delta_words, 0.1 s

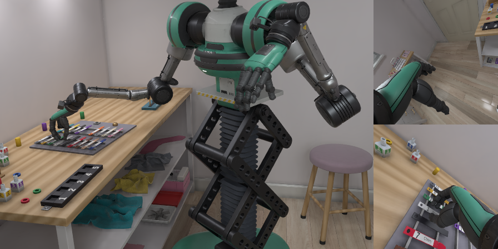R -541 535 1532, -3 100 1, -94 -3 34, 18, tips 15 30 124, 24 63 125, 7 64 125, -10 40 66, -21 39 60. L 158 243 916, 0 100 0, 79 0 62, 96, tips 15 12 123, 21 -106 124, 4 -106 125, -13 -107 122, -28 -104 102. Base. Camera 576, -1 31 95, 100 4 0

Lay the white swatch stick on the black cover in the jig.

R down 11 tipaway 0 close 1t500499500i500500500m500500500r500500499l500500500 L right 0 B500500500
